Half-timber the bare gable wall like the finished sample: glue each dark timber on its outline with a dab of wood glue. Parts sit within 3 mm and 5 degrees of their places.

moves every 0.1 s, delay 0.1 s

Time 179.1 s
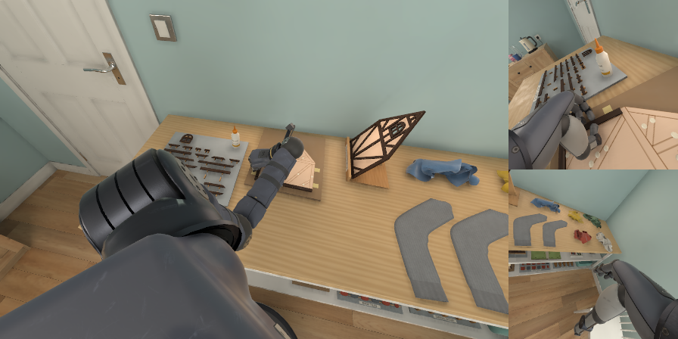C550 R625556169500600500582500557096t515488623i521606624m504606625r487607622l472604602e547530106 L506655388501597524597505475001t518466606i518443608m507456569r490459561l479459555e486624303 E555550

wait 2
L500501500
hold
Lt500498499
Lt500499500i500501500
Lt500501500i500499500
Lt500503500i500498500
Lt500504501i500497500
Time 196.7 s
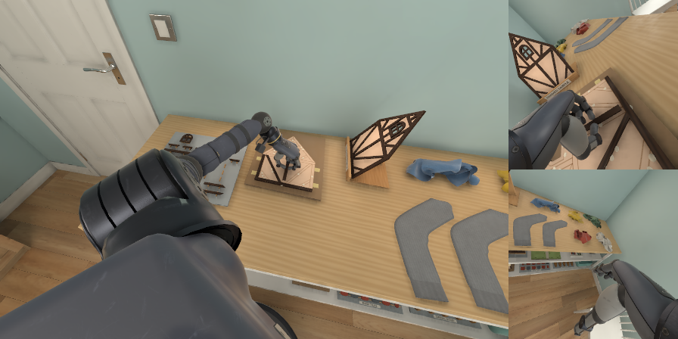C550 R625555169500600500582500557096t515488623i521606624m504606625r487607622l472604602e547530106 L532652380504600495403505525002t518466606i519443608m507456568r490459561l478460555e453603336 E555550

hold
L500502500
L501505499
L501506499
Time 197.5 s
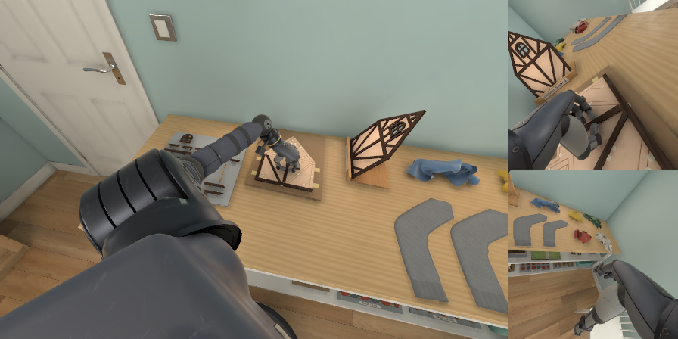C550 R625555169500600500582500557096t515488623i521606624m504606625r487607622l472604602e547530106 L533655380504600495403505525002t518466606i519443608m507456568r490459561l478460555e454604335 E555550

L500499500
L498499499
L497499498
L498501498
hold
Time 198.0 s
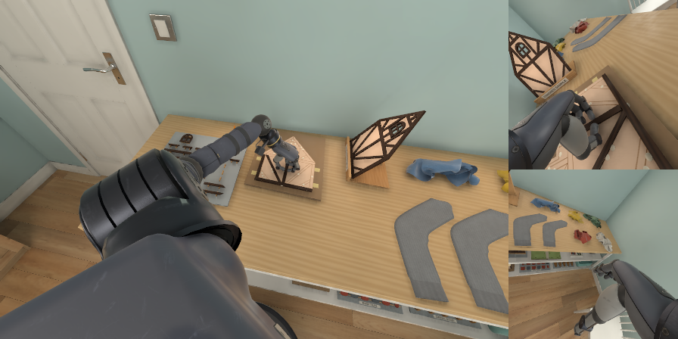C550 R625555169500600500582500557096t515488623i521606624m504606625r487607622l472604602e547530106 L532654379504600495403505525002t518466606i519443608m507456568r490459561l478460555e453604335 E555550

L500502500
hold
Lt499499500
hold
Li500502499
Li500501500
Lt500501500i500499500
Lt500503500i500498500
Li500497500
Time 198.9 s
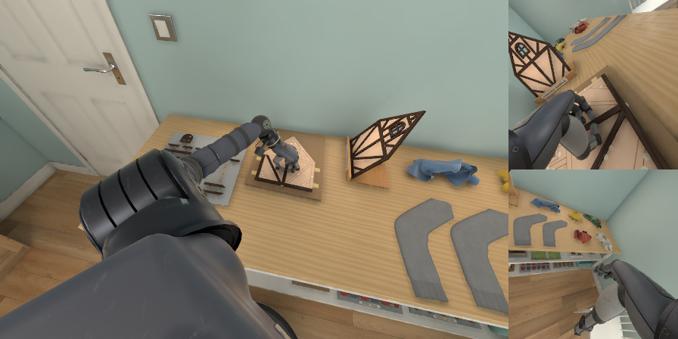C550 R625555169500600500582500557096t515488623i521606624m504606625r487607622l472604602e547530106 L532655379504600495403505525002t518466606i519443608m507456568r490459561l478460555e453604335 E555550

L500500500
L500499500
L499496500
L497493501500500502500t500499500i499499500m500500501r500500501l500500501
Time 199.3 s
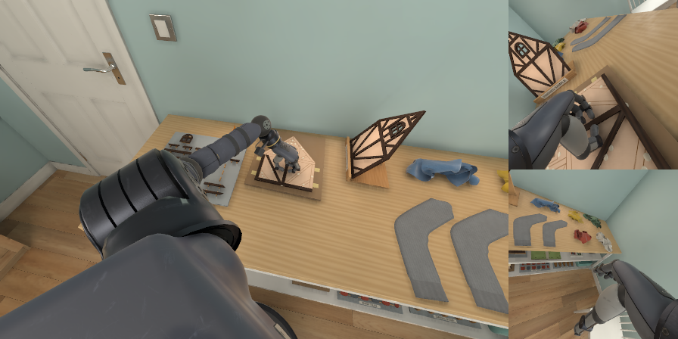C550 R625555169500600500582500557096t515488623i521606624m504606625r487607622l472604602e547530106 L532655379504600495403505525006t518469606i519440608m507456568r490459561l478460555e453604335 E555550

L491494503501500505500m500500503r500500502l500500502
L487497504502500507500m500501504
L490501502501500506500i500499500m500501504r500500502l500500502
L497502501m500500502r500500502
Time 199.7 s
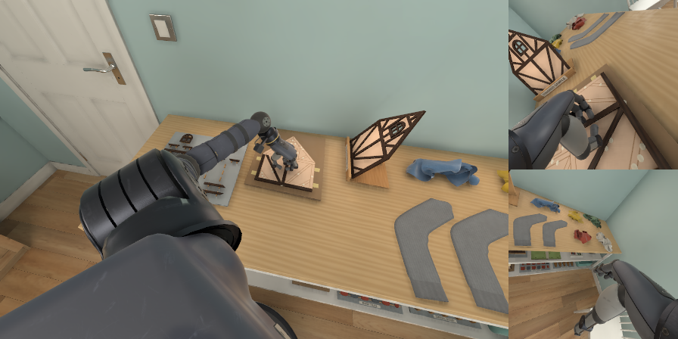C550 R625555169500600500582500557096t515488623i521606624m504606625r487607622l472604602e547530106 L527653381496600497403497525005t518468606i518439608m507457572r490459563l478460557e451601337 E555550

L500504500m500500502r500500502
L501504500l501500501
L500503500r500501501
Lr500501501
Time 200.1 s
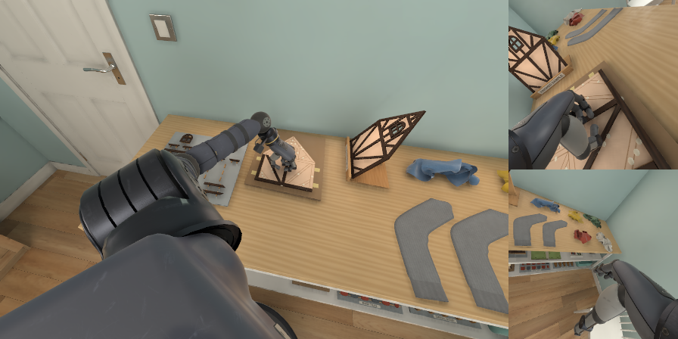C550 R625556169500600500582500557096t515488623i521606624m504606625r487607622l472604602e547530106 L527654381496600497403496525005t518467606i518439607m507457574r490459565l479460559e451601337 E555550

Ll500501501
hold
L499501500i499499501
L495494500
L489486501500499500500
L476483504501493498500
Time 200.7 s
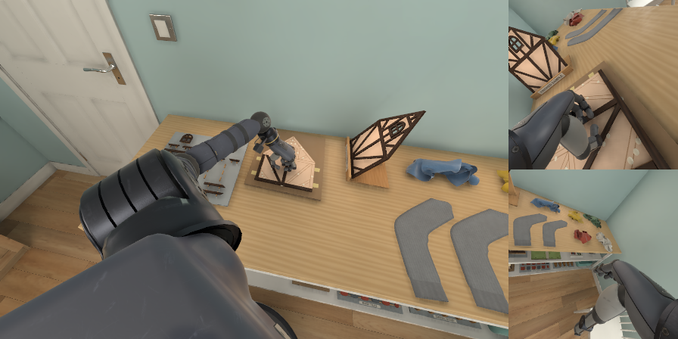C550 R625555169500600500582500557096t515488623i521606624m504606625r487607622l472604602e547530106 L525651381496600497403496524005t518467606i518438608m507457574r490460566l478461559e448600337 E555550

L461486506501486497500
L448489508500481496500i500501500
L440492510500479495500
L437496510500478495500
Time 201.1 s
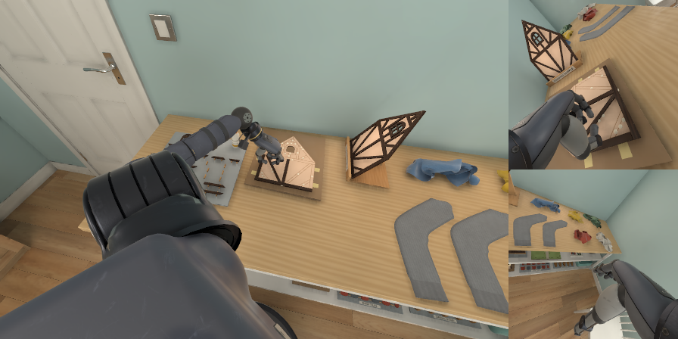C550 R625555169500600500582500557096t515488623i521606624m504606625r487607622l472604602e547530106 L508646384501600497400501503005t518467606i518438608m507457574r490460566l478461559e429597328 E555550

L436498510499478495500
L436499510498478495500
L436500511497478495500
L436502511496477495500
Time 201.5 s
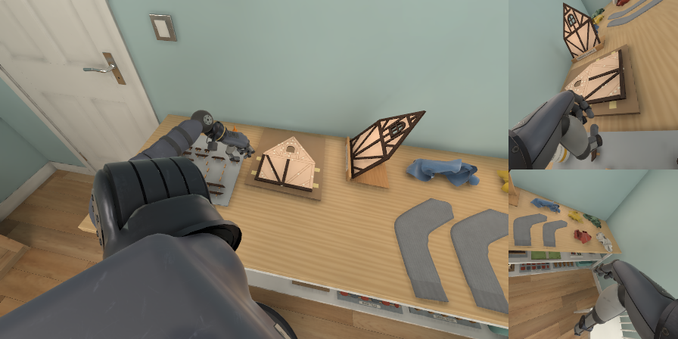C550 R625555169500600500582500557096t515488623i521606624m504606625r487607622l472604602e547530106 L481645388510599498405509470005t518467606i518439608m507457574r490460566l478461559e416597313 E555550

L436503510496476495500
L435503510495474494500
L435504510494473494500
L437505510493471494500
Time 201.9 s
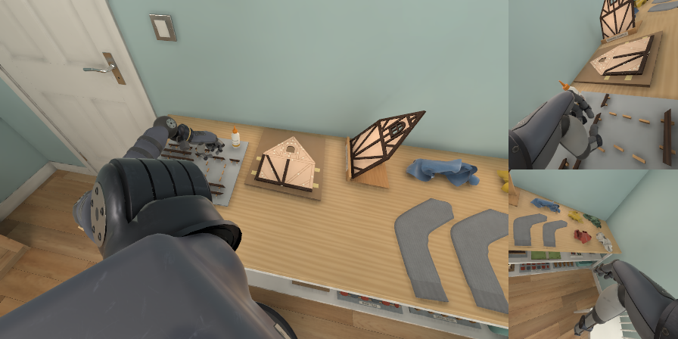C550 R625555169500600500582500557096t515488623i521606624m504606625r487607622l472604602e547530106 L453646393521598497424514436005t518467606i518439608m507457574r490460566l478461559e412599303 E555550

L439507510492470494500
L445509509492471495500
L453510508492473496500
L465511506494478497500
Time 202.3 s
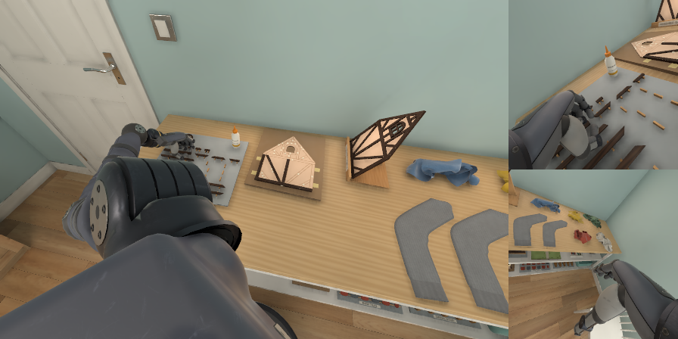C550 R625555169500600500582500557096t515488623i521606624m504606625r487607622l472604602e547530106 L426649397532595497464509407005t518467606i518439608m507457574r490460566l478461559e411598300 E555550

L477510504496484498500
L489506502497491499500
hold
hold
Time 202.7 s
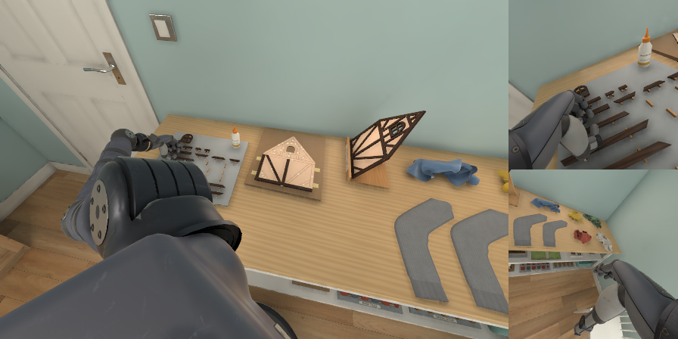C550 R625555169500600500582500557096t515488623i521606624m504606625r487607622l472604602e547530106 L419652399534594497479505402005t518467606i518439608m507457574r490460566l478461559e411598300 E555550

hold
hold
L501504499
L501508498
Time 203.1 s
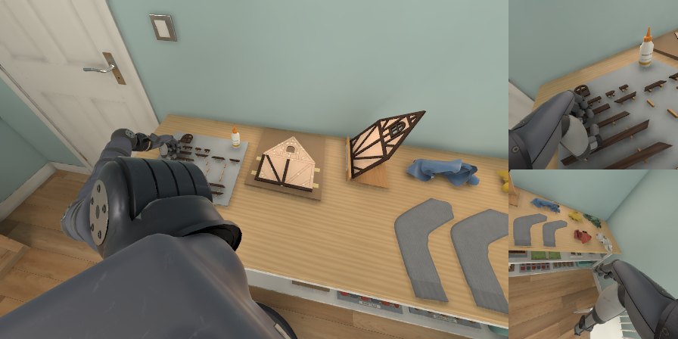C550 R625555169500600500582500557096t515488623i521606624m504606625r487607622l472604602e547530106 L420653398534594497479505402005t518467606i518439608m507457574r490460566l478461559e411598300 E555550

L501509499
L500507500
hold
L500501500
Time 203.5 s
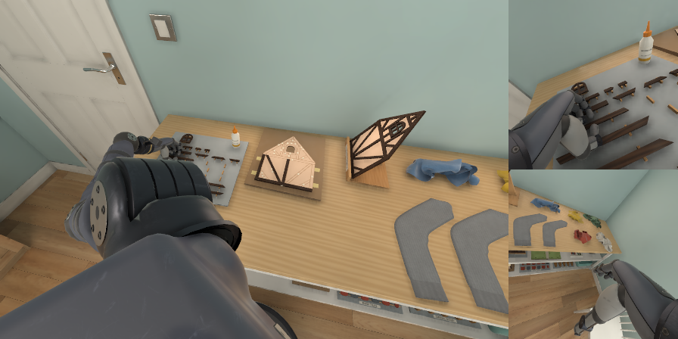C550 R625556169500600500582500557096t515488623i521606624m504606625r487607622l472604602e547530106 L420655398534594497479505402005t518467606i518439608m507457574r490460566l478461559e412599300 E555550

Lt499500501
L500501500
Lt499496501i500505500
Lt500495500i501505500
Li501506500
Li501506500
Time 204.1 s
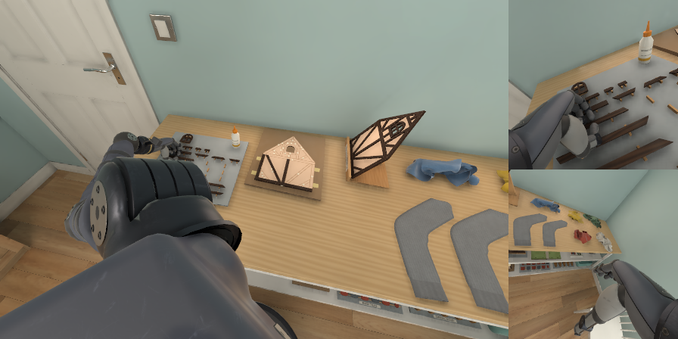C550 R625556169500600500582500557096t515488623i521606624m504606625r487607622l472604602e547530106 L420655398534594497479505402000t518464607i519443608m507457574r490460566l478461559e412599300 E555550

Lt500503499i500501499
Lt500500498i500502498m500500498r500500499l501500499
Lm500500497r500500497l501500497
Li501503499m500500497
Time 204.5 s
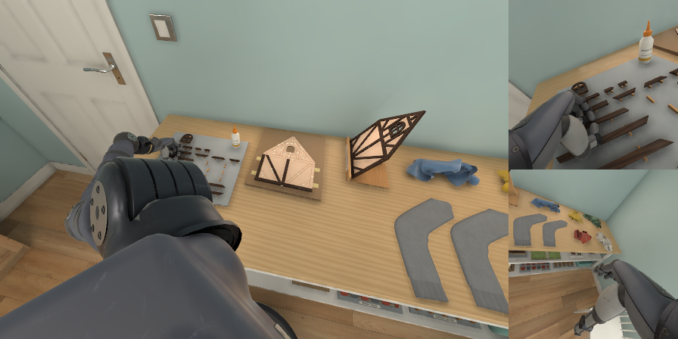C550 R625555169500600500582500557096t515488623i521606624m504606625r487607622l472604602e547530106 L420655398534594497479505402000t518465606i519445608m507457573r490460565l479461558e412599300 E555550

Lt500498500m500500497r500500497
Lm500500497r500499498l500499498
Li500502499
L500499500r500499499
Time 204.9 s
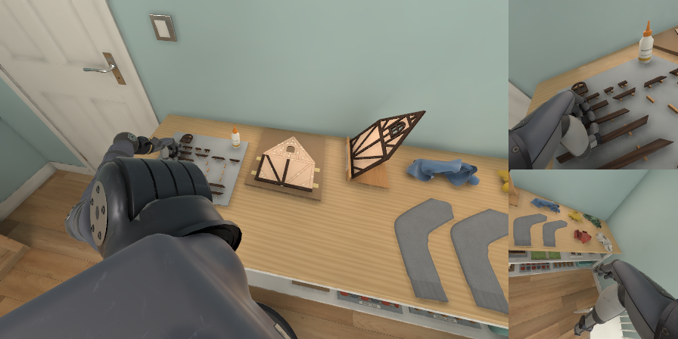C550 R625555169500600500582500557096t515488623i521606624m504606625r487607622l472604602e547530106 L420655398534594497479505402000t518465606i519445608m507457569r490459562l479460555e412599300 E555550

L502493500
L505486499
L514477497
L524470495
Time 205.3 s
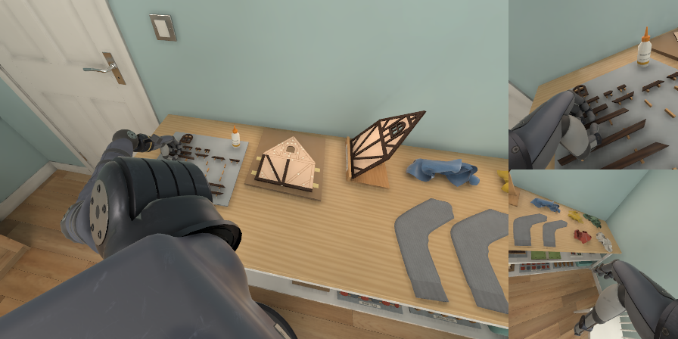C550 R625555169500600500582500557096t515488623i521606624m504606625r487607622l472604602e547530106 L423649397534594497479505402000t518465606i519445608m507457569r490459561l479460555e410598298 E555550

L539467494
L550469492500500499500
L557474491500498499500
L558479490500495499500
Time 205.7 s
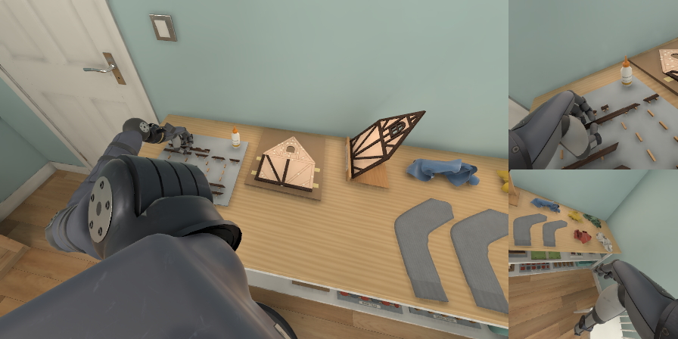C550 R625555169500600500582500557096t515488623i521606624m504606625r487607622l472604602e547530106 L443636394534594498480505402000t518465606i519445608m507457569r490459561l479460555e408597294 E555550

L558484490500492499500
L559489490500490499500
L562492489500487499500
L563494489500485499500
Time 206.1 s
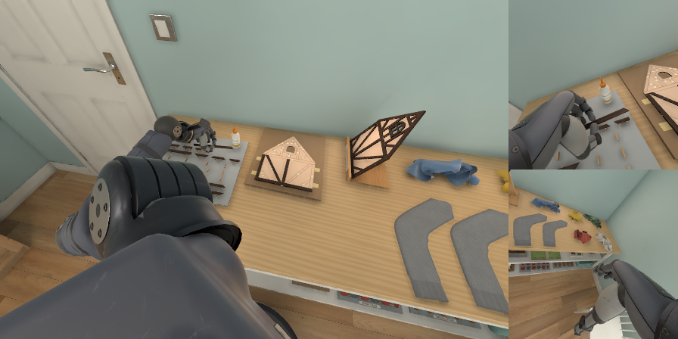C550 R625555169500600500582500557096t515488623i521606624m504606625r487607622l472604602e547530106 L469631390535594503495506400000t518465606i519445608m507457569r490459561l479460555e413603294 E555550

L565497490500484499500
L565500489500484499500
L565503489500483499500
L565507489500481499500
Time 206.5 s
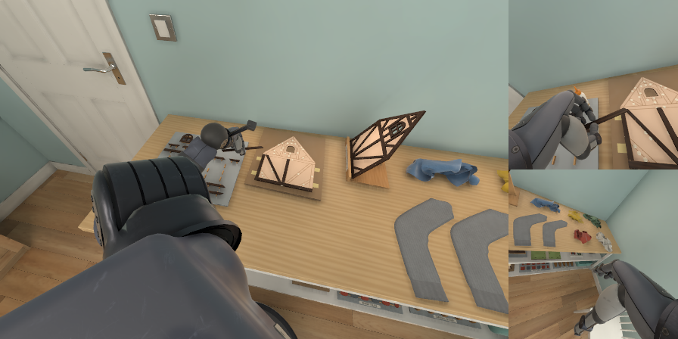C550 R625555169500600500582500557096t515488623i521606624m504606625r487607622l472604602e547530106 L497631385534593512519506402000t518465606i519445608m507457569r490459561l479460555e433616300 E555550

L565511489500480500500
L564515489500480500500
L563519490500479499500
L561523490500479499500t500497498r500500499e565506500
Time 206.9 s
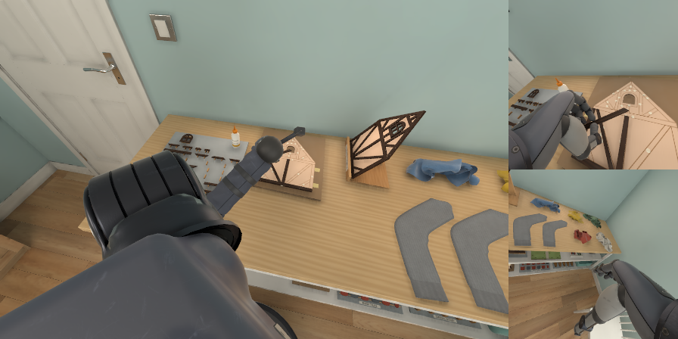C550 R625555169500600500582500557096t515488623i521606624m504606625r487607622l472604602e547530106 L524637381530593522548505413000t518465606i519445608m507457569r490459561l479460555e464626301 E555550

L553526491501481500500e550498506
L542528493501484500500e535494511
L529526495500488499500e522494512
L517521497500493499500e511495511
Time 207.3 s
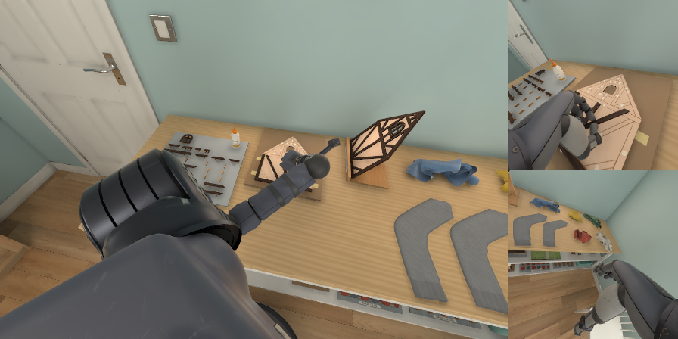C550 R625556169500600500582500557096t515488623i521606624m504606625r487607622l472604602e547530106 L544650377524593530569506428000t518465606i519445608m507457569r490459561l479460555e481624305 E555550

L507512499500497499500e504498506
Le501500502
L499500499499500500500
hold
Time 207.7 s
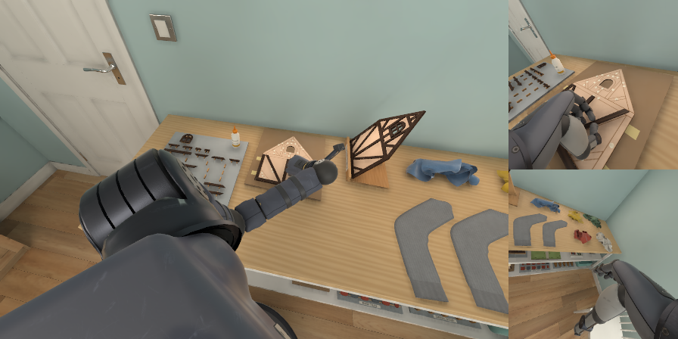C550 R625556169500600500582500557096t515488623i521606624m504606625r487607622l472604602e547530106 L545651377523593530570505429000t518465606i519445608m507457569r490459561l479460555e482623307 E555550

L500500500500500500500
hold
L499503501500501500500
L499506502499502501500
L499507502
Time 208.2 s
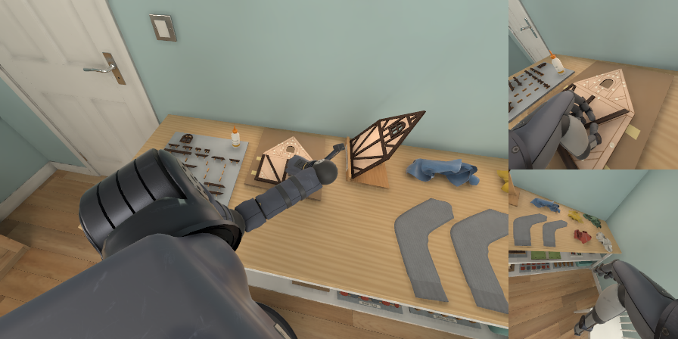C550 R625556169500600500582500557096t515488623i521606624m504606625r487607622l472604602e547530106 L545653377523593529569505428000t518465606i519445608m507457569r490459561l479460555e481623307 E555550

L500505501
L500504500
L500503500
L500501500
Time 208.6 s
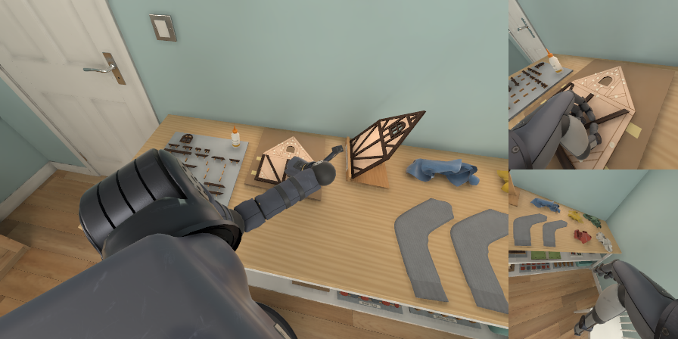C550 R625556169500600500582500557096t515488623i521606624m504606625r487607622l472604602e547530106 L545655378523593529569505428000t518465606i519445608m507457569r490459561l479460555e481623307 E555550

L499498499
L498498499
L496499499
L496501499
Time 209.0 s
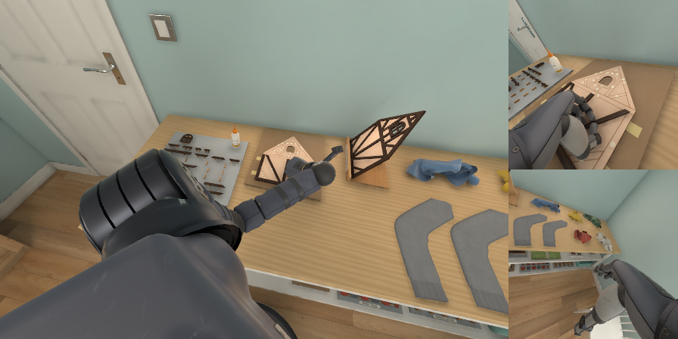C550 R625556169500600500582500557096t515488623i521606624m504606625r487607622l472604602e547530106 L545654377523593529569505428000t518465606i519445608m507457569r490459561l479460555e481624306 E555550

hold
L500501500
L500501500
hold
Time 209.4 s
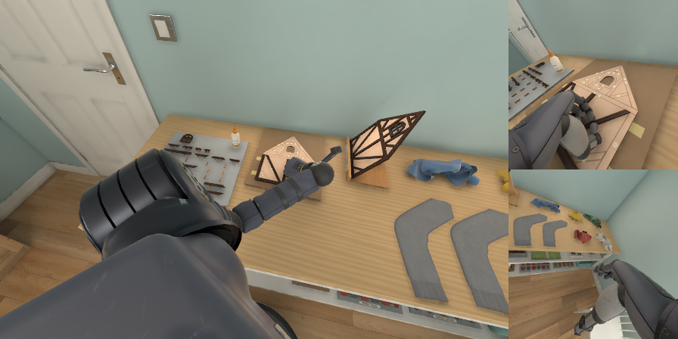C550 R625556169500600500582500557096t515488623i521606624m504606625r487607622l472604602e547530106 L544655377523593529569505428000t518465606i519445608m507457569r490459561l479460555e480624306 E555550

hold
L500502500
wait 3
Lt500499500i500502499
Lt500500501i500501500
Lt500502500i500498500
Lt500503500i500497500
Lt500505500i500495500
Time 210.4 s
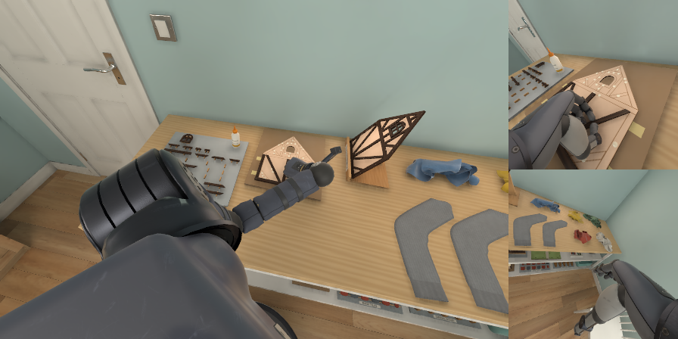C550 R625556169500600500582500557096t515488623i521606624m504606625r487607622l472604602e547530106 L544655377523593529569505428001t518466605i519443608m507457569r490459561l479460555e480624306 E555550

Lt500506502i499493500m500500501r500500501l500500501
Lt499506502i499495500m500500503r500500502l500501502
Lm500500504r500500503l500501503
L501499500t499504502m499500504
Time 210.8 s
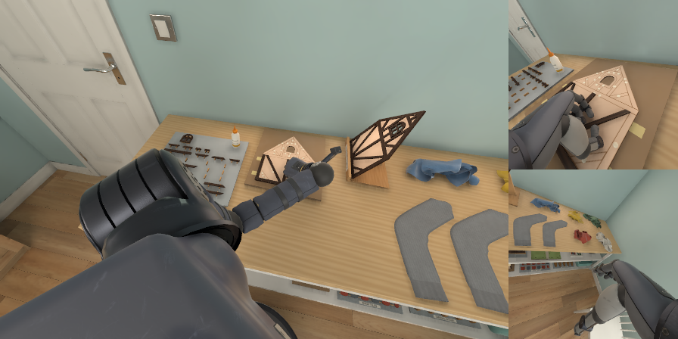C550 R625556169500600500582500557096t515488623i521606624m504606625r487607622l472604602e547530106 L544655377523593529569505428009t518471606i518437608m507457571r490459563l478461557e480624306 E555550

L501495499500500499500r500500502l500500502
L504493496498501498500r500500502
L507495492495503496500t500498500l501500501
L507498492495503495500t500496499r500500502
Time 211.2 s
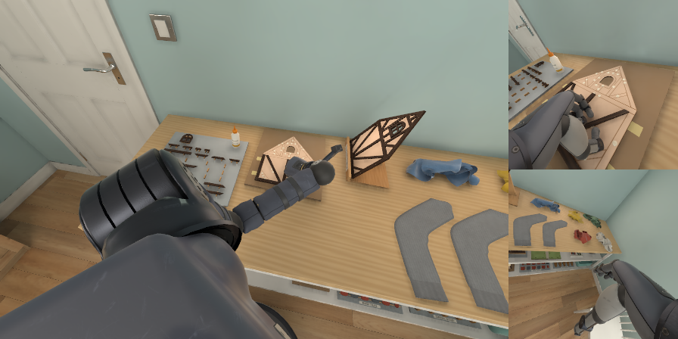C550 R625556169500600500582500557096t515488623i521606624m504606625r487607622l472604602e547530106 L546653375527593525568500426011t517473608i518437608m506457574r490459565l478461559e481624305 E555550

L504501496
L501504500
L500505501
L499504500
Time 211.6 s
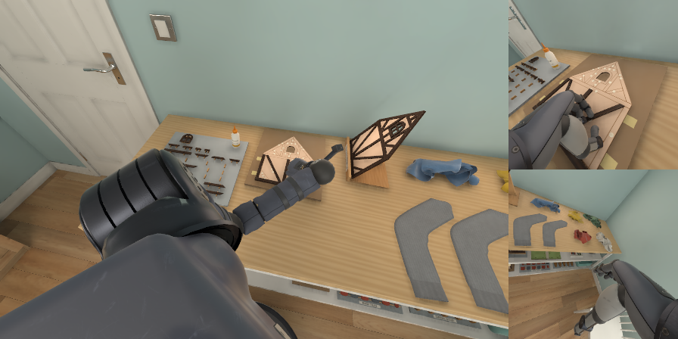C550 R625556169500600500582500557096t515488623i521606624m504606625r487607622l472604602e547530106 L547654374529593523567497425008t518469607i518437608m506457574r490459566l479461559e481624305 E555550

hold
hold
hold
L497493501
L492483503499501501500e495498508
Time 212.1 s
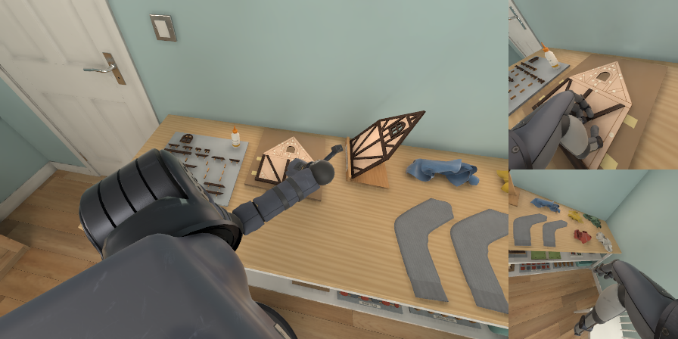C550 R625556169500600500582500557096t515488623i521606624m504606625r487607622l472604602e547530106 L547654374529593523567497425007t518469607i518437608m506457574r490459566l479461559e480624305 E555550

L482474507495504503500e488495515
L471471509490508506500e483493520
L458472511486513507500e475491524
L448475513483516508500e467489525
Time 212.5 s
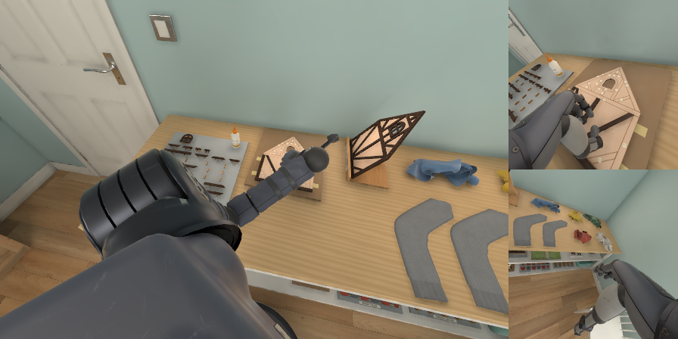C550 R625556169500600500582500557096t515488623i521606624m504606625r487607622l472604602e547530106 L537643377525596511560493420008t518469607i518437608m506457574r490459566l479461559e473622313 E555550

L442479513484516507500e462487522
L440484513486515505500e458486517
L439489513488515503500
L439491513490514501500
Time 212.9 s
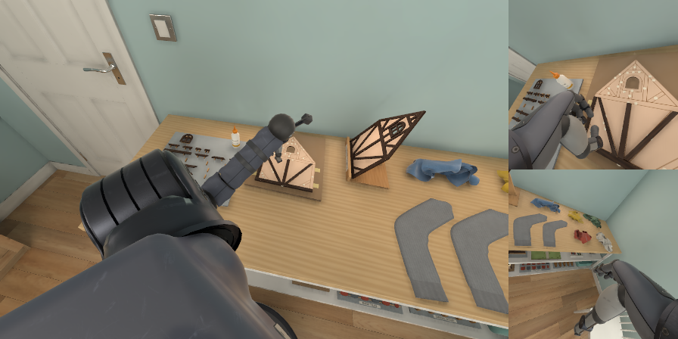C550 R625556169500600500582500557096t515488623i521606624m504606625r487607622l472604602e547530106 L511635381516597484541479411008t518469607i518437608m506457574r490459566l479461559e455616320 E555550

L438494513492513500500
L438497513495513500500
L438499513498512499500
L438501514500512499500
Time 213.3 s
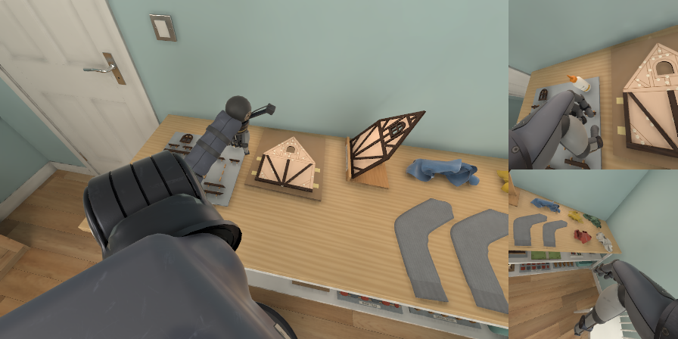C550 R625556169500600500582500557096t515488623i521606624m504606625r487607622l472604602e547530106 L484633387511595472523470408008t518469607i518437608m506457574r490459566l479461559e438611318 E555550

L439504515502512499500
L439507516504512499500
L440510517507512499500
L441513517509511500500
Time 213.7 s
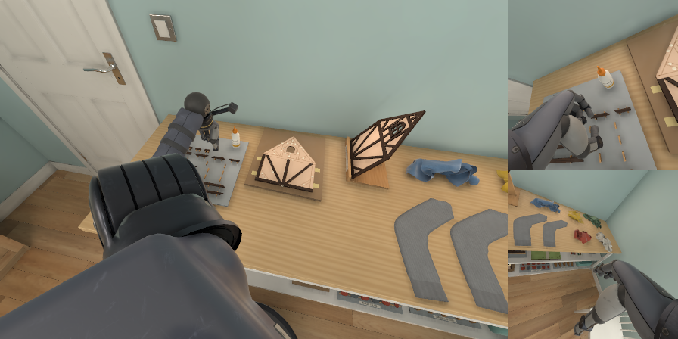C550 R625556169500600500582500557096t515488623i521606624m504606625r487607622l472604602e547530106 L454635395508596475503474403008t518469607i518437608m506457574r490459566l479461559e426607311 E555550

L443517517512512501500
L446521517514512502500
L454524516515511503500
L464525513515509503500
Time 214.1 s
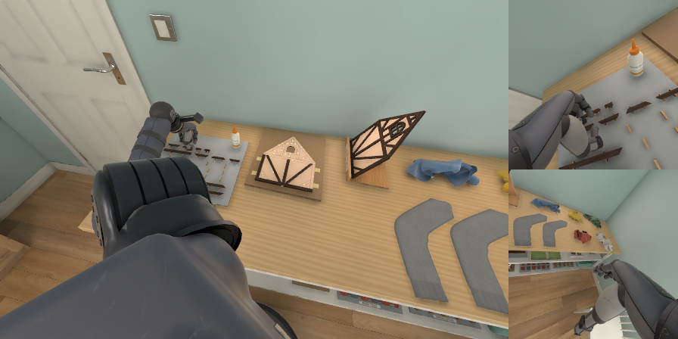C550 R625556169500600500582500557096t515488623i521606624m504606625r487607622l472604602e547530106 L433642402504599490488490401008t518469607i518437608m506457574r490459566l479461559e421606305 E555550

L475523509512507503500
L485520505508504502500
L494512503
hold
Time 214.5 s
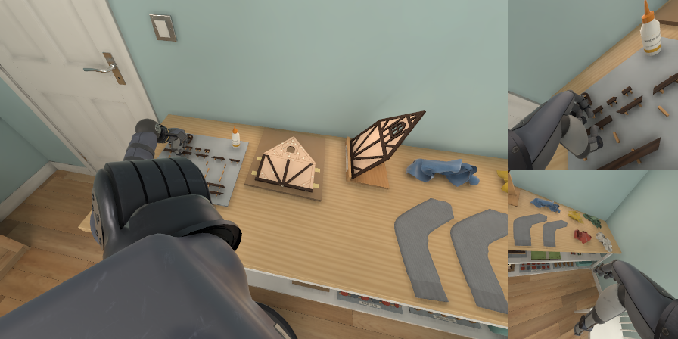C550 R625556169500600500582500557096t515488623i521606624m504606625r487607622l472604602e547530106 L423651406501600504480505402008t518469607i518437608m506457574r490459566l479461559e421608302 E555550

L501500500500500501500
hold
hold
L500504500500501499500
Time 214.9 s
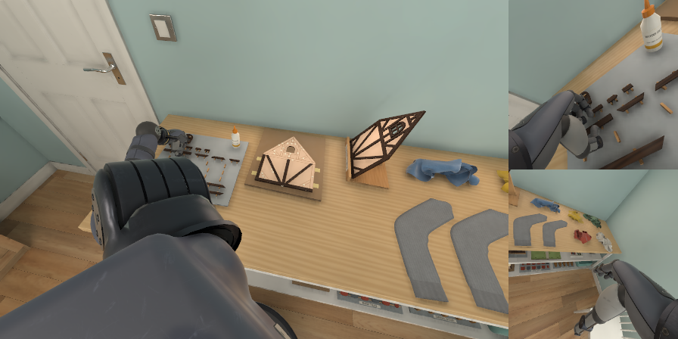C550 R625556169500600500582500557096t515488623i521606624m504606625r487607622l472604602e547530106 L423652406500600505479505402008t518469607i518437608m506457574r490459566l479461559e421608302 E555550

L501508500
L501509500
L500507500
L500504500
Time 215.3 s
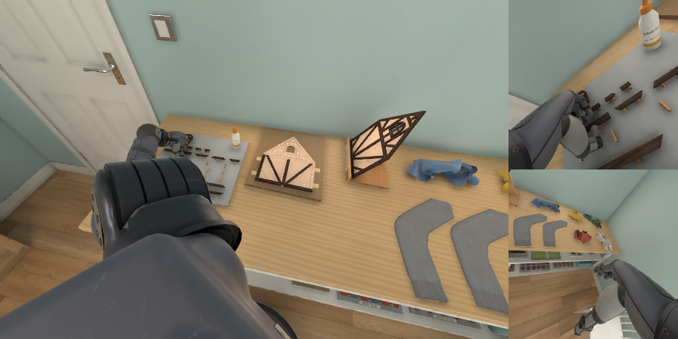C550 R625556169500600500582500557096t515488623i521606624m504606625r487607622l472604602e547530106 L424655406501600505479505402008t518469607i518437608m506457574r490459566l479461559e422608302 E555550

hold
hold
hold
Lt500498500i500504500
